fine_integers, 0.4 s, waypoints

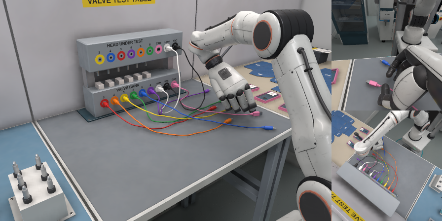R 514 -235 886, -16 -48 -86, -95 32 0, 9, tips 24 45 155, 25 88 157, 9 61 105, -14 57 94, -31 55 84. Base. Camera -83 460 1312, 77 -45 -45, -50 -87 1
51392,-23463,88577,15673,-21741,4179,890,2429,4466,15450,2489,8837,15673,925,6136,10496,-1396,5680,9386,-3053,5533,8448,0,0,0

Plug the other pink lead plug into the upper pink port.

50578,-26479,85780,15747,-21709,4181,286,2429,4966,15450,2489,8337,15673,921,6150,10522,-1405,5727,9350,-2975,5504,8398,-30,39,0
